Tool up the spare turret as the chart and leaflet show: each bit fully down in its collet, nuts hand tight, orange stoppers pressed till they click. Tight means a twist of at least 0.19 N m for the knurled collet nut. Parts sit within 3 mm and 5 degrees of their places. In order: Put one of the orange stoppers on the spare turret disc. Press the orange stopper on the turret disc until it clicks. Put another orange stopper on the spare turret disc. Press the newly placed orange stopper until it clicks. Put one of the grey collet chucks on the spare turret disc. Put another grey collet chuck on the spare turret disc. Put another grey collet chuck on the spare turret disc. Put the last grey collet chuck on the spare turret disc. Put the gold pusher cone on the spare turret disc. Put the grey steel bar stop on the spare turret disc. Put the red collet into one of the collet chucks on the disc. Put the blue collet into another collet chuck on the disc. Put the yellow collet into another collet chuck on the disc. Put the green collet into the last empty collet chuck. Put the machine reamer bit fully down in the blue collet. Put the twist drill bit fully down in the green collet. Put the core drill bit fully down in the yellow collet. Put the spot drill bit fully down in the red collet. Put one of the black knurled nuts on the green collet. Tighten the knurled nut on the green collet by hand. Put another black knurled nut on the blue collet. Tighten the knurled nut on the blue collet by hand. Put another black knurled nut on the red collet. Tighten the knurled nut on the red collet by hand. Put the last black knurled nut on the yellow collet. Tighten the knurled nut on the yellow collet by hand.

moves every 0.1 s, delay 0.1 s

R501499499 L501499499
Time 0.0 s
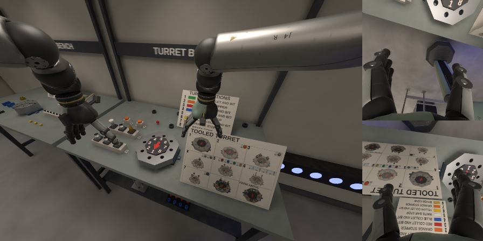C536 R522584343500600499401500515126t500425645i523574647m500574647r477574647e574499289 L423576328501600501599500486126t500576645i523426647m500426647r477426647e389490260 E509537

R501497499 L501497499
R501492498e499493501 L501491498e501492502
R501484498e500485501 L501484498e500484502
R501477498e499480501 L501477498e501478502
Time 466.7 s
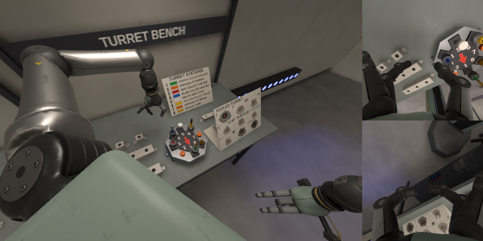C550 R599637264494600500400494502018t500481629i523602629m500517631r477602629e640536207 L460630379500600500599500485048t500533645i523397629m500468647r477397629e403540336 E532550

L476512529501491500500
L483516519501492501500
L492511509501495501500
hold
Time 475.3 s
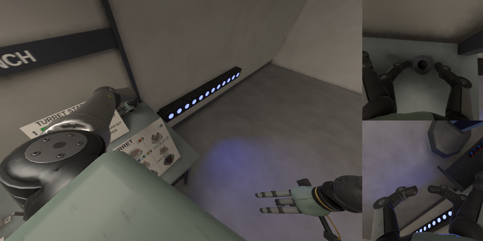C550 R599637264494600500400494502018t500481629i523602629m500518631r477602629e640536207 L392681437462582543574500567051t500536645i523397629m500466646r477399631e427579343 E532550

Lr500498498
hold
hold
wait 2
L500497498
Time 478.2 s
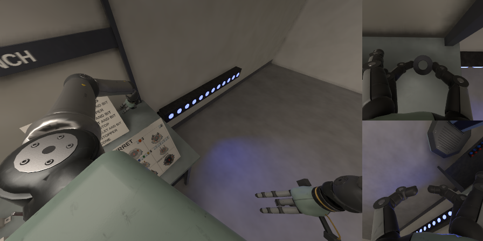C550 R599637264494600500400494502018t500481629i523602629m500517631r477602629e640536207 L404665430465582546580500560034t500527644i523416643m500476645r477415642e407559339 E532550

L543473475500508500500
L545474475500508500500i500502501r500502501
L544474474500507500500
L543474473499507500500r500503502
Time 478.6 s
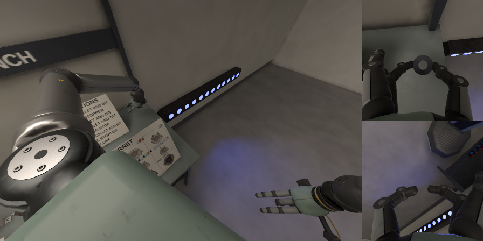C550 R599637264494600500400494502018t500481629i523602629m500518631r477602629e640536207 L423654419471582550586500550034t500527644i523418643m500476645r477415642e401554335 E532550

L543474474499507500500
L545473474500508499500
L544475474500508500500
L544474475500507500500i500501500m500538482r500499499e515489511
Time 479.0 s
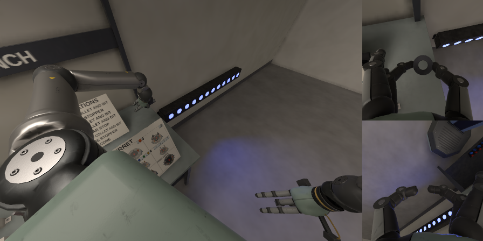C550 R599637264494600500400494502018t500481629i523602629m500517631r477602629e640536207 L442642409477582553592500540034t500527644i523418644m500476645r477417644e401551335 E532550

L543475475499507500500e519486513
L544474474499507500500i500502501r500500499e522487515
L544474473499507500500i500503501r500502501e525487515
L543475475500507500500t500474490r500504502e529480515
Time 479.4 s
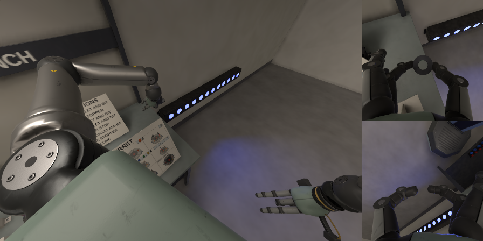C550 R599637264494600500400494502018t500481629i523602629m500518631r477602629e640536207 L461631398483582555595500530034t500527644i523420644m500476646r477417643e409546340 E532550

L537478478500507500500r500504502e530475513
L529482482500505500500e528475510
L515491490e518486506
L505496496499501500500e507494502
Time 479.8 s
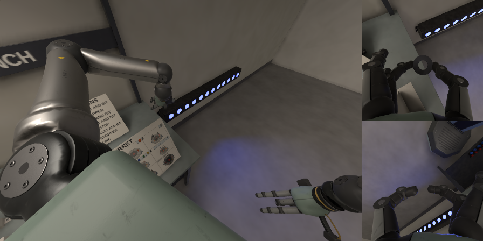C550 R599637264494600500400494502018t500481629i523602629m500518631r477602629e640536207 L475623391488582556598500522034t500527644i523423645m500476646r477421645e417537344 E532550

hold
hold
hold
hold
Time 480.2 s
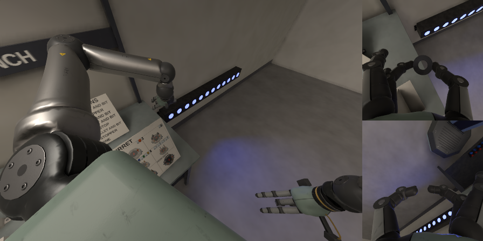C550 R599636264494600500400494502018t500481629i523602629m500517631r477602629e640536207 L476623390488582556598500521034t500527644i523423645m500476646r477421645e418536344 E532550

L500499499
L500500499
hold
hold
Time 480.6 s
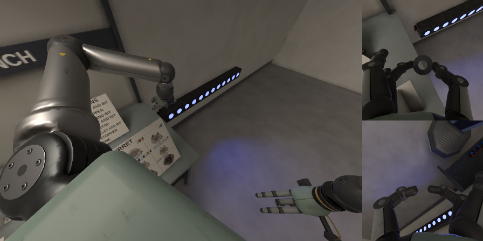C550 R599636264494600500400494502018t500481629i523602629m500517631r477602629e640536207 L476623390488582556598500521034t500527644i523423645m500476646r477421645e418536344 E532550

hold
B500500502
B499499508
B499498518
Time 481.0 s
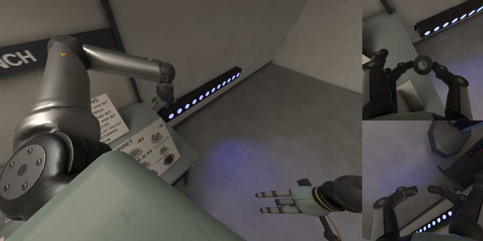C550 R599636264493600500400493502018t500481629i523602629m500517631r477602629e640536207 L476623390488582556598500521034t500527644i523423645m500476646r477421645e418536344 E532550

B498497528
B498497537
B497496544
B497495553
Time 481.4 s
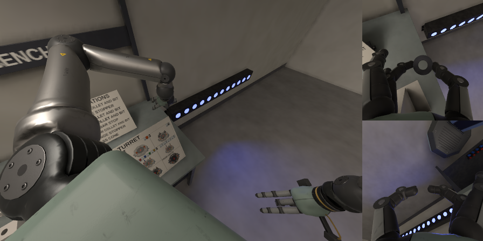C550 R599636264493600500400493502018t500481629i523602629m500517631r477602629e639536205 L476623390488582556598500521034t500527644i523423645m500476646r477421645e420536346 E532550

B496494559
B496494567
B496493572
B496493574
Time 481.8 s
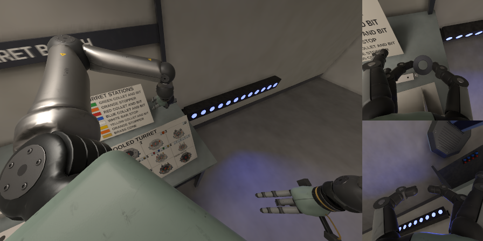C550 R599636264494600500400494502018t500481629i523602629m500517631r477602629e640536207 L476623390488582556598500521034t500527644i523423645m500476646r477421645e418536344 E532550

B495493580
L500499499 B495493581
B495492581
B495492580
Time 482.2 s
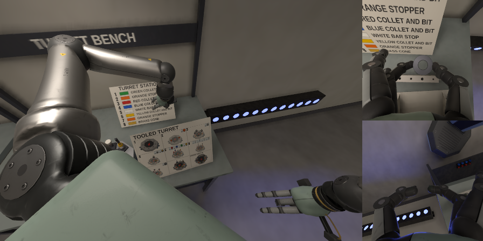C550 R599636264494600500400494502018t500481629i523602629m500518631r477602629e640536207 L476623390488582556598500521034t500527644i523423645m500476646r477421645e418536344 E532550

B495493578
B495493576
B495493574
B496493569
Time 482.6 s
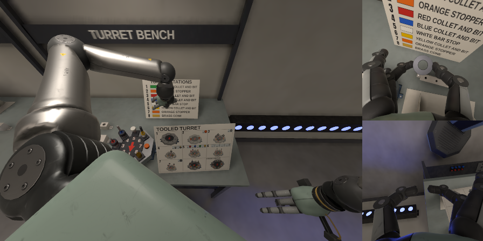C550 R599636264494600500400494502018t500481629i523602629m500517631r477602629e640536207 L476623390488582556598500521034t500527644i523423645m500476646r477421645e418536344 E532550

B497494563
B497495556
B497496548
B497496540
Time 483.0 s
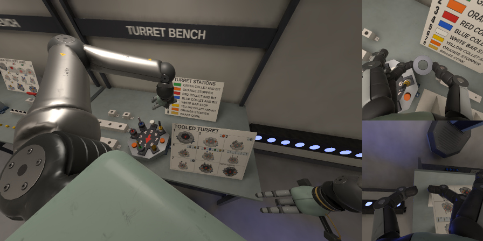C550 R599636264494600500400494502018t500481629i523602629m500517631r477602629e640536207 L476623390488582556598500521034t500527644i523423645m500476646r477421645e418536344 E532550

B498497532
B498498523
B499499513
hold
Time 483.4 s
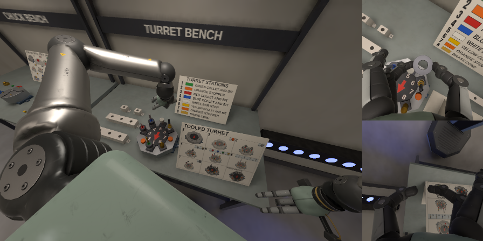C550 R599636264494600500400494502018t500481629i523602629m500518631r477602629e640536207 L476623390488582556598500521034t500527644i523423645m500476646r477421645e418536344 E532550

hold
L504501489e507494502 B500500500
L507503477e515489504
L511507465e528485507
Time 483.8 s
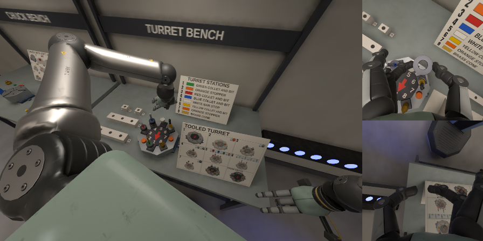C550 R599636264494600500400494502018t500481629i523602629m500518631r477602629e640536207 L478624386488582556598500521034t500527644i523423645m500476646r477421645e421533345 E532550

L514512458500499500500e542480509
L512520464e545486509
L508522477e533501508
L503516488e519506505
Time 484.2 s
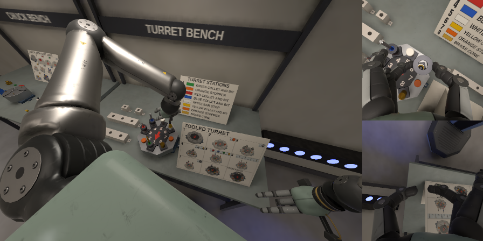C550 R599637264493600500400493502018t500481629i523602629m500517631r477602629e639536207 L483632372488582556598500522034t500527644i523423645m500476646r477421645e437529349 E532550

L499505496
hold
hold
hold
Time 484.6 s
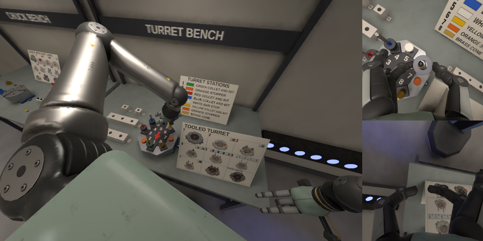C550 R599637264494600500400494502018t500481629i523602629m500518631r477602629e640536207 L483634371488582556598500522034t500527644i523423645m500476646r477421645e439530349 E532550

hold
L498505501
L496512502500500501500
L496518501
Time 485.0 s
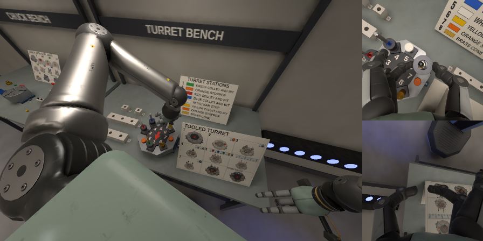C550 R599637264493600500400493502018t500481629i523602629m500517631r477602629e640536207 L483636372487582556598501522034t500527644i523423645m500476646r477421645e438531350 E532550

L498521499501500501500
L499523499
L501523498
L500520498
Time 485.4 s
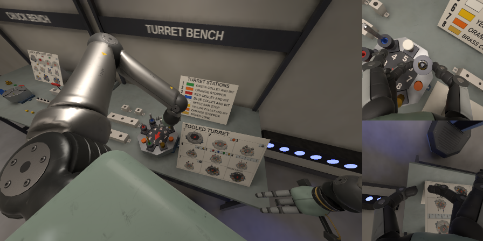C550 R599637264494600500400494502018t500481629i523602629m500517631r477602629e640536207 L482646372486582556598502522034t500527644i523423645m500476646r477421645e442538351 E532550

L499515499
L499508499
hold
hold
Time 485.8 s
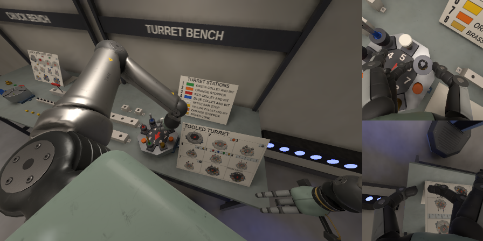C550 R599637264494600500400494502018t500481629i523602629m500517631r477602629e640536207 L482651372486581556598502522034t500527644i523423645m500476646r477421645e444541352 E532550

hold
L500500499
L500502499
L499503499
L499504499
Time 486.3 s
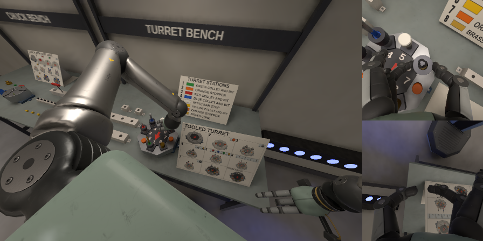C550 R599637264494600500400494502018t500481629i523602629m500518631r477602629e640536207 L483652372486581556598501522034t500527644i523423645m500476646r477421645e444542352 E532550

L499504499e499508501
L499504499e496512501
L499504499e496509500
L499504499
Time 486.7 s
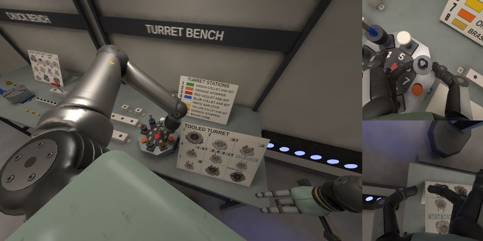C550 R599636264493600500400493502018t500481629i523602629m500518631r477602629e640536207 L482654372486582556598502522034t500527644i523423645m500476646r477421645e443545352 E532550

L500503499
L500504499
hold
L500499499500500500500
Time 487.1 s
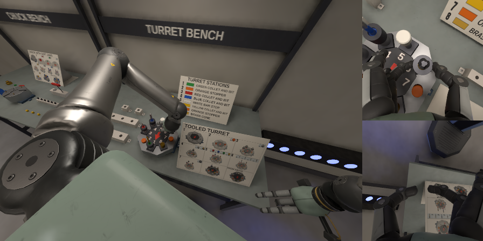C550 R599637264494600500400494502018t500481629i523602629m500517631r477602629e640536207 L482655372486581557598501522034t500527644i523423645m500475646r477421645e443546353 E532550

hold
hold
hold
hold
hold
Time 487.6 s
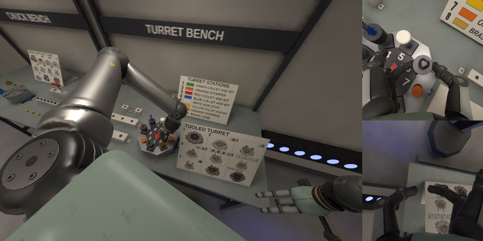C550 R599637264494600500400494502018t500481629i523602629m500518631r477602629e640536207 L482655372486581557598501522035t500527644i523423645m500475646r477422645e443546352 E532550

Lt500476492m500537483r500501500
Lt500488497m500519494
Lt500501500m500501500r500499500
Lm500499500r500499500
L500500499
L500500499500501500500t500501500m500501500
L499500499499501500500t500502500m500501500
L499499500493500498500t500503500m500499500e478501497
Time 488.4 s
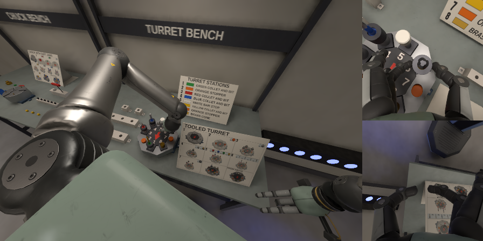C550 R599637264493600500400494502018t500481629i523602629m500517631r477602629e640536207 L483655372487581556598502521039t500529644i523423645m500472646r477421645e442546352 E532550

L499499501487500497500e463505494
L498499502485500496500t500501500e461507492
L498499501484500496500m500500499e469506492
L499498502484500496500t500501500i500492496m500499500r500492496
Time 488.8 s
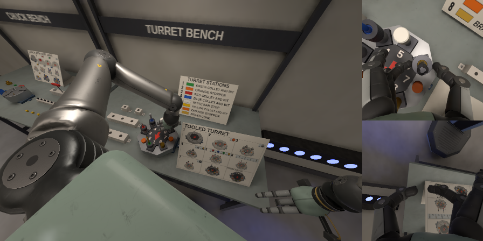C550 R599637264493600500400493502018t500481629i523602629m500517631r477602629e640536207 L482655372490590543598501521043t500531644i523423645m500471646r477421645e431548350 E532550

L499499501484500496500i500484491m500498500r500486492
L500499501484500496500t500502501i500483490r500486492
L499499501484500496500i500485490r500489492
L498499502484500496500i500490493r500491493
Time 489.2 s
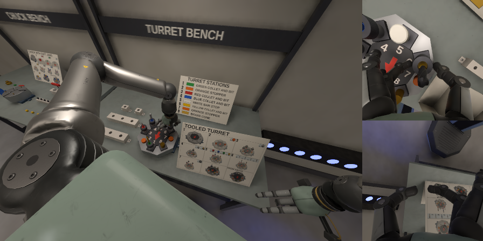C550 R599636264494600500400494502018t500481629i523602629m500517631r477602629e640536207 L482655373496598521598500521044t500532644i523409638m500470646r477409638e423548347 E532550

L499499502486500496500i500493495r500492493
L499499500491500498500r500494495
L500499499
Li500498498
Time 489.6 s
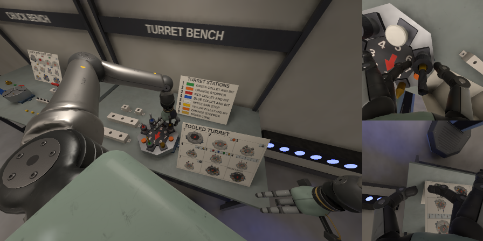C550 R599636264494600500400494502018t500481629i523602629m500518631r477602629e640536207 L482655373501600501598499521046t500533645i523399631m500469646r477399631e422548347 E532550

hold
hold
hold
hold
L498500499
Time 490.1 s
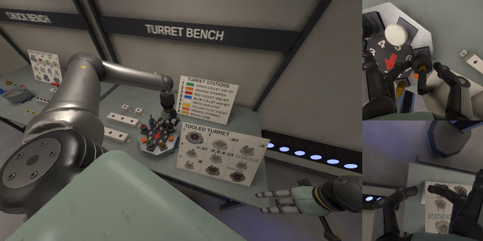C550 R599636264494600500400494502018t500481629i523602629m500518631r477602629e640536207 L482655373501600501598499521046t500533645i523399631m500469646r477398629e422548347 E532550

hold
L499499499
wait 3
L500499499500499500500
L500499499500497500500
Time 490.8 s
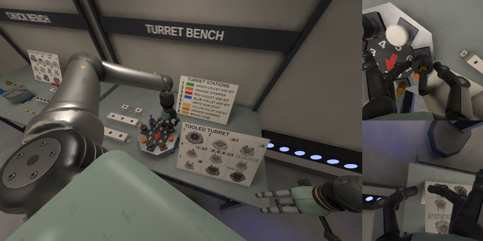C550 R599636264494600500400494502018t500481629i523602629m500517631r477602629e640536207 L482655373501600501598499521046t500533645i523399631m500469646r477398629e422548347 E532550

L500499499500491500500
L499499499500473500500
L499499499500456499500
L499500499501448499500
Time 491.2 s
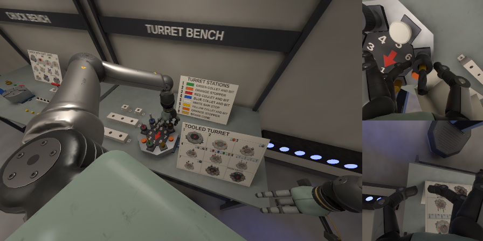C550 R599636264494600500400494502018t500481629i523602629m500518631r477602629e640536207 L482655373501600501588499547046t500533645i523399631m500469646r477398629e421550347 E532550

L499499499501445500500e501503501
L499499499500446500500
L501498499500445499500
L500499499500446500500
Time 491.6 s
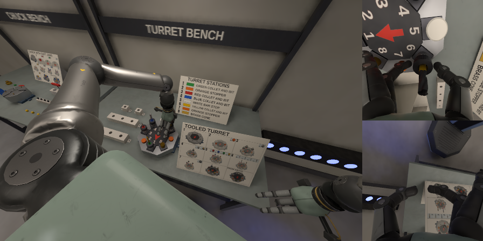C550 R599637264494600500400494502018t500481629i523602629m500517631r477602629e640536207 L482655373501600502526498597046t500533645i523399631m500469646r477398629e420552346 E532550

L500499499500447500500
L499499499500447499500
L499499500500447499500e502503501
L499499499500446500500
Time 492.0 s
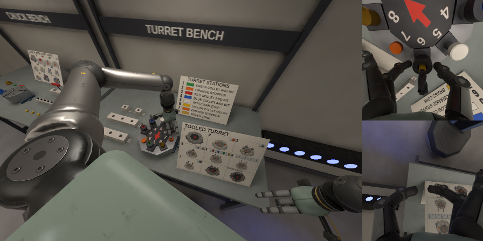C550 R599637264494600500400494502018t500481629i523602629m500517631r477602629e640536207 L482655373501600502457499590046t500533645i523399631m500469646r477398629e419554346 E532550

L501499499500446500500
L500499499500446500500
L500499499500446499500
L499499499500446499500e501504500
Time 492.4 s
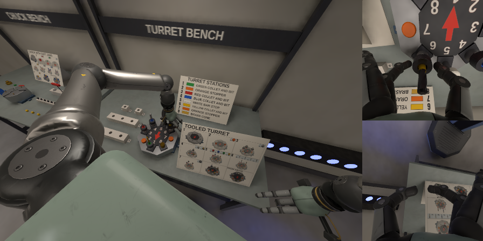C550 R599637264494600500400494502018t500481629i523602629m500518631r477602629e640536207 L482655373500600501402499521046t500533645i523399631m500469646r477398629e419557346 E532550

L499499499500447500500
L500499499500447500500
L500499499500446500500e503505501
L500499499500446500500
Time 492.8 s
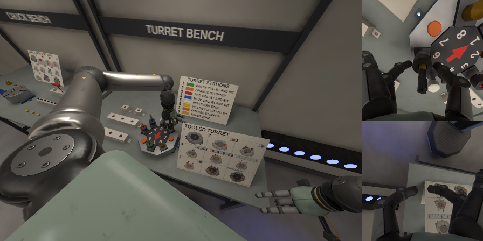C550 R599637264494600500400494502018t500481629i523602629m500517631r477602629e640536207 L482655373500600501412500452046t500533645i523399631m500469646r477398629e420559346 E532550

L500499499501450499500
L499499499501468499500
L499499499500489500500
hold
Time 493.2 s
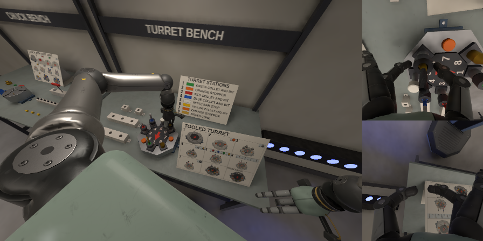C550 R599637264494600500400494502018t500481629i523602629m500518631r477602629e640536207 L482655373500600501461501408046t500533645i523399631m500469646r477398629e419560345 E532550

L500499499
hold
hold
Lt500496500i500498498m500503501
Lt500495500m500504501
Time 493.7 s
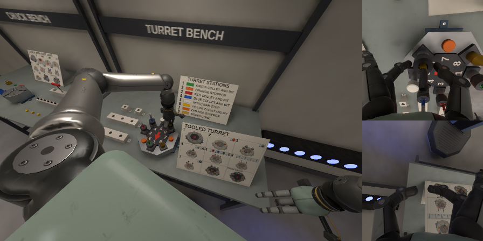C550 R599637264494600500400494502018t500481629i523602629m500517631r477602629e640536207 L482655373500600500462500407045t500532645i523399631m500470646r477398629e419560345 E532550

L499499499500502500500t500495500m500505500
L500499499500505500500t500495500m500505500
L500499499500515500500t500496499i500498498m500506498
L500500499500530500500t500485495i500501500m500522492r500504503
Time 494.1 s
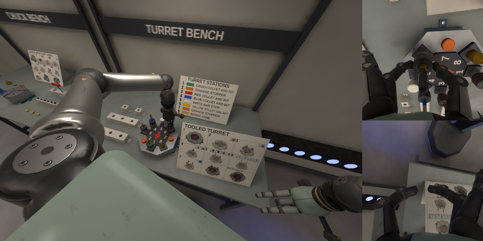C550 R599637264494600500400494502018t500481629i523602629m500517631r477602629e640536207 L482655373500600500453500412038t500529645i523400631m500474647r477398629e419560345 E532550

L499500499500541500500t500475491i500503503m500536484r500506505
L499500499500545500500t500474490i500505504m500536483r500506505
L499501499500544500500i500505504m500537483r500506505
L500501499500545500500t500476491i500505504m500535484r500506505
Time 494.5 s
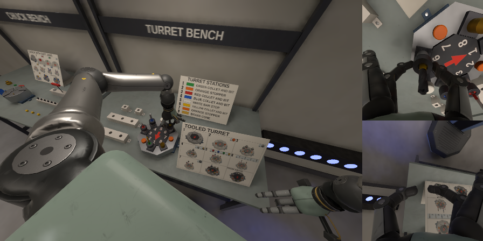C550 R599637264494600500400494502018t500481629i523602629m500517631r477602629e640536207 L482655373500600501410500457034t500527644i523406636m500475646r477404635e419559345 E532550

L500501499500545500500i500505503m500535485r500507505
L499501499500544500500t500477492m500534486r500507504
L499501499500544501500i500503502r500504503
L499501499500544501500t500478492i500506503m500533486r500505503
